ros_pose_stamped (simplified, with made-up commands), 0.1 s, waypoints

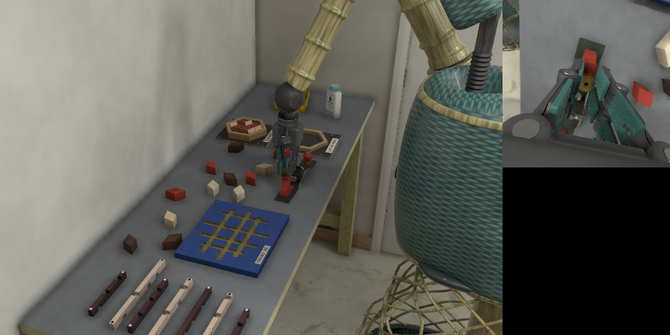R 531 -7 102, 0 0 -100, 100 5 0, 18. Base. Camera -29 1342 957, 39 -77 -51, -90 -45 -1
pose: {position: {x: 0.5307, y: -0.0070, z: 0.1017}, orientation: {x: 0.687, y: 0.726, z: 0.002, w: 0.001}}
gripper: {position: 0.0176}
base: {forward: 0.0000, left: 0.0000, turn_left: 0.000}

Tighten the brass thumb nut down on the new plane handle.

pose: {position: {x: 0.5307, y: -0.0071, z: 0.0934}, orientation: {x: 0.712, y: 0.702, z: 0.003, w: 0.001}}
gripper: {position: 0.0088}
